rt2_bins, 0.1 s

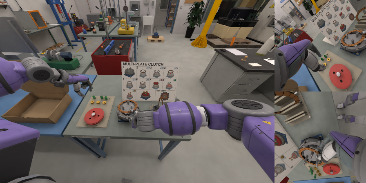R 371 124 957, 67 67 -32, -23 -22 -95, 6, tips 15 30 123, 23 51 125, 7 51 126, -10 44 56. L 368 381 1072, 0 0 -100, -98 22 0, 22, tips 15 -21 125, 15 -72 126, 6 -43 74, -10 -40 66. Base. Head 14 45. Camera 83 19 1437, 69 17 -70, 24 -97 0

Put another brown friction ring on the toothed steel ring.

0 128 128 128 128 128 128 211 127 130 129 128 128 128 128 128 128 128 128 128 128 128 128 128 128 128 199 128 128 128 128 128 128 128 128 128 128 128 128 128 128 128 128 128
